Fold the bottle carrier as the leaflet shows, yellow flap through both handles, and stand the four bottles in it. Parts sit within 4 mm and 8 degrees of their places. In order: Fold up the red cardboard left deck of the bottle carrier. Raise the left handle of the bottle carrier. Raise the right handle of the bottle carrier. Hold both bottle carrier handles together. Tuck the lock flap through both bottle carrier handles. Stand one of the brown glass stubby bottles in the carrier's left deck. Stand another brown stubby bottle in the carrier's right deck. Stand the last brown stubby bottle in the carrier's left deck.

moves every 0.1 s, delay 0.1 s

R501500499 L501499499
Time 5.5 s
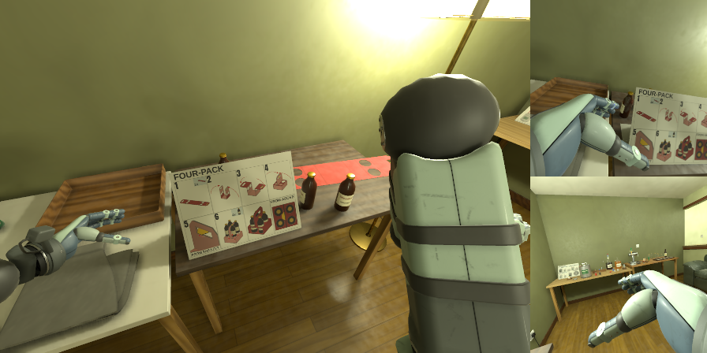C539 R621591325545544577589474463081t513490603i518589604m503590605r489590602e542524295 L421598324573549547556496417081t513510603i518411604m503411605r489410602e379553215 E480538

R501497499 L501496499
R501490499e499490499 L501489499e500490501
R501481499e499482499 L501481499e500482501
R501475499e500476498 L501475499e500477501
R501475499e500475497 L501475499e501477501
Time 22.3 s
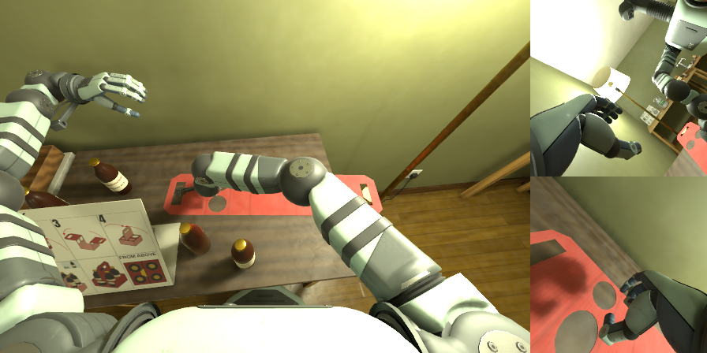C558 R459662340493600500502500600027t513512590i513567591m505537563r492534556e520585297 L427583350579561498440579513054t513494605i518427605m503427605r490427602e393572283 E500557

hold
L502499499
hold
R501499499
hold
hold
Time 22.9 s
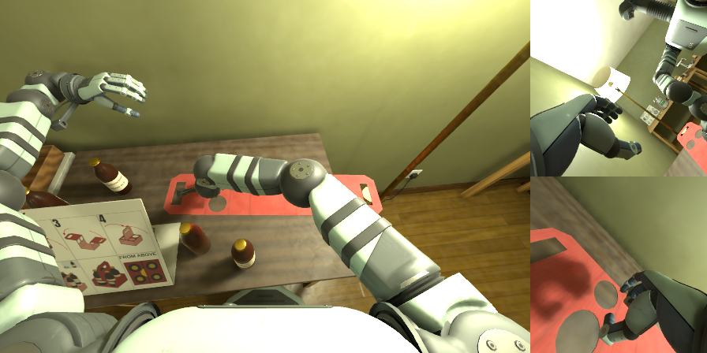C558 R459662340493600500501500600027t513512590i513567591m505537563r492534556e520585296 L427583350580561498440579512054t513494605i518427605m503427605r490427602e394572283 E500557

hold
hold
R502499499 L503498497
R503499499 L503498496
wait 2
L502499498
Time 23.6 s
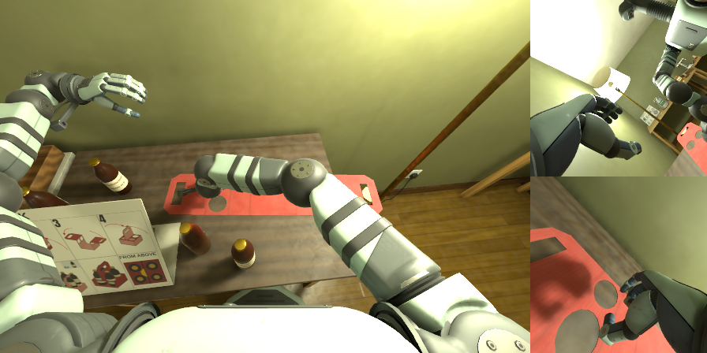C558 R459663340493600500501500600027t513512590i513567591m505537563r492534556e520585297 L427583349580561498440579512054t513494605i518427605m503427605r490427602e393572283 E500557

hold
R501499498e498504498
Re504513499
Re508520499
Re510524498
R501499499e509525496
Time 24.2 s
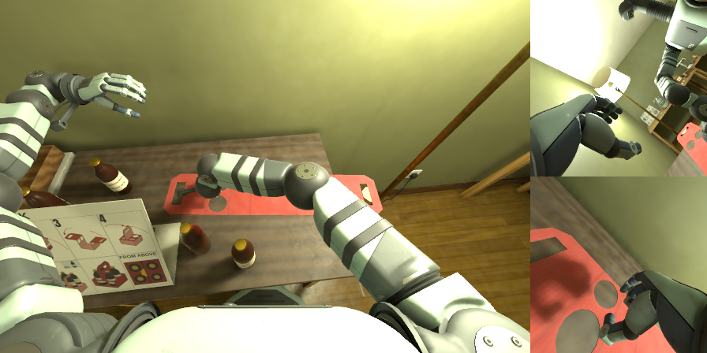C558 R459662340493600500502500600027t513512590i513567591m505537563r492534556e524592297 L427583349580561498440579512054t513494605i518427605m503427605r490427602e393572282 E500557

Re508524495
Re508523494
Re508523493
Re507522492
Re506522491
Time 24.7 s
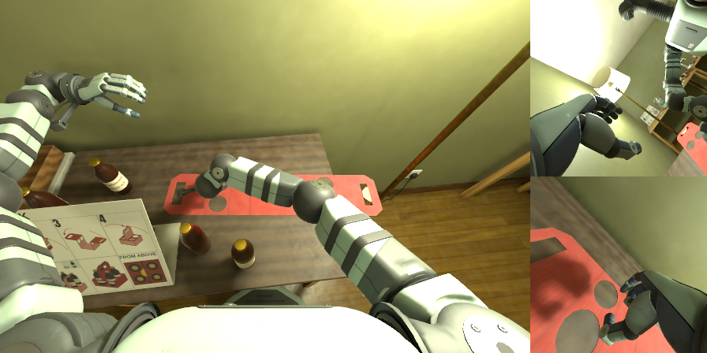C558 R459662340493600500502501600027t513512590i513567591m505537563r492534556e528605293 L427583349580561498440579512054t513494605i518427605m503427605r490427602e393572282 E500557

Re506521490
Re505519489
R501501499501500500500e503513492
R501505498e500506496
R501512498
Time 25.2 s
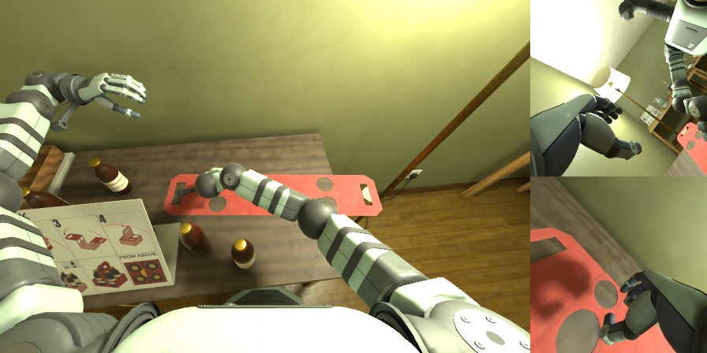C558 R459663340493600500502500600027t513512590i513567591m505537563r492534556e531613289 L427583349580561498440579512054t513494605i518427605m503427605r490427602e393572283 E500557

R500517498
R501519498
R500517498
R501514498
R501509499
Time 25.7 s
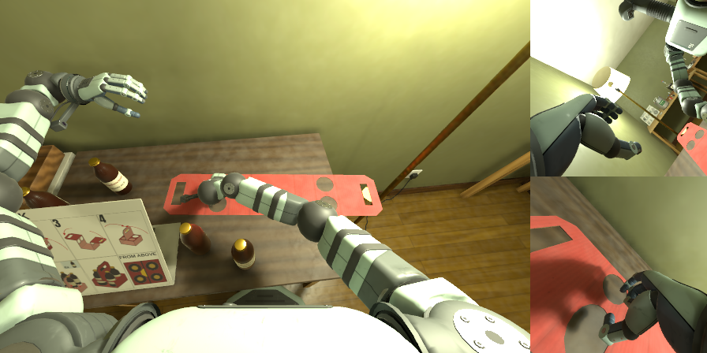C558 R459672340493600500502500600027t513512590i513567591m505537563r492534556e530614288 L427583349580561498440579512054t513494605i518427605m503427605r490427602e393572282 E500557

R501504499
hold
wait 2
R501500499
R501501499
R501501499
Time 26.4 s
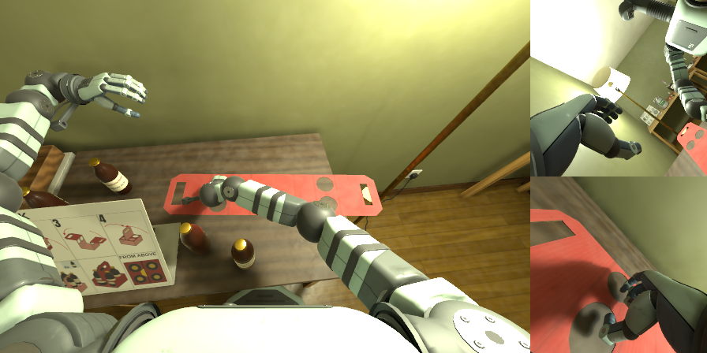C558 R459674340493600500502500600027t513512590i513567591m505537563r492534556e530614288 L427583349580561498440579512054t513494605i518427605m503427605r490427602e393572283 E500557

hold
R501500498
R501501498
R501501499
R501501499
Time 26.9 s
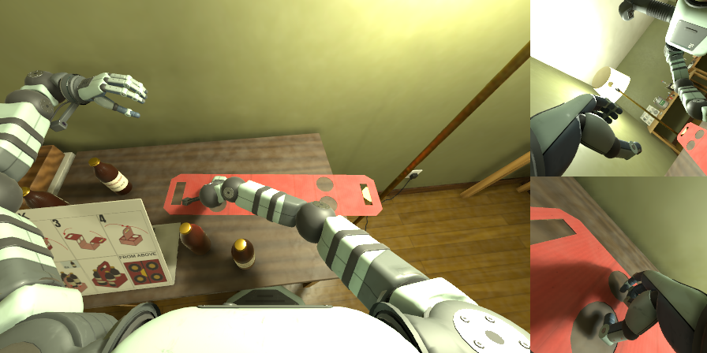C558 R459675340493600500502500600027t513512590i513567591m505537563r492534556e530614288 L427583349580561498440579512054t513494605i518427605m503427605r490427602e393572283 E500557

hold
R501500499t500501500i500498500
R501500499t500504500i500495500
hold
Rt501504500i501495500
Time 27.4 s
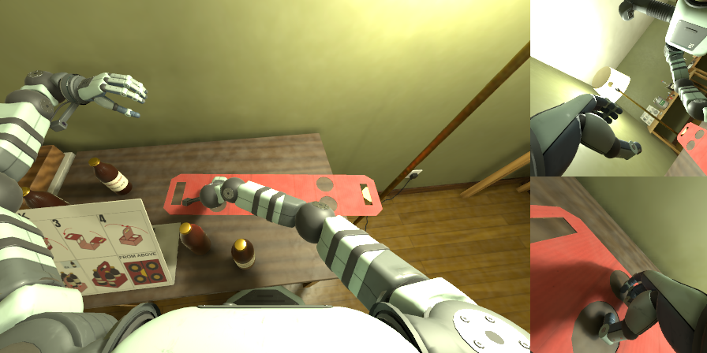C558 R459676340493600500502500600023t513514590i513564592m505537563r492534556e529614288 L427583349580561498440579512054t513494605i518427605m503427605r490427602e393572283 E500557

Ri501495500
Ri500495500
Rt500502500i500495500
Rt500503500i500495500
Rt500504500i500495500
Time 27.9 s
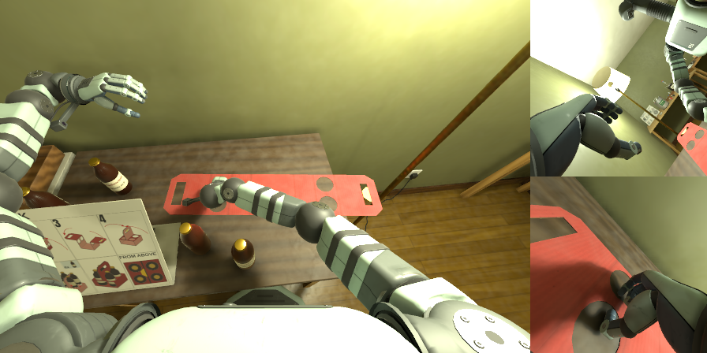C558 R459676340493600500502500600016t514518590i514556592m505537563r492534556e529614288 L427583349580561498440579512054t513494605i518427605m503427605r490427602e393572283 E500557

Rt501504500i501495500
Rt501504500i501495500
Rt501504500i501495500
Rt500504500i500495500
Rt500504500i500495500
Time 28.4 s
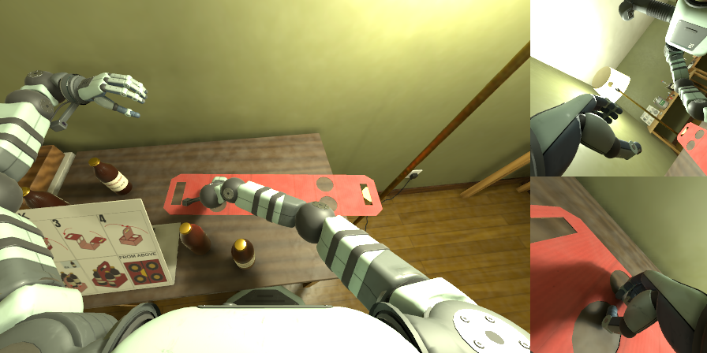C558 R459676340493600500502500600006t515524591i516549592m505537563r492534556e529614288 L427583349580561498440579512054t513494605i518427605m503427605r490427602e393572283 E500557

Rt500504500i501495500
Rt500503500i501495500
Rt500504500
Rt500504500i500498499
R501500499t500505499
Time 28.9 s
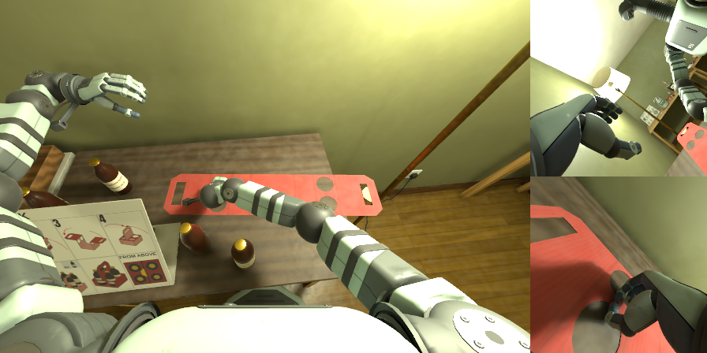C558 R459676340493600500502500600000t515530591i516542592m505537563r492534556e529614288 L427583349580561498440579512054t513494605i518427605m503427605r490427602e393572283 E500557

R501501499t500505500
Rt500505500
hold
Rt501506496i502493496m500500499r500500499
Rt502513491i503486490m500500497r500500497
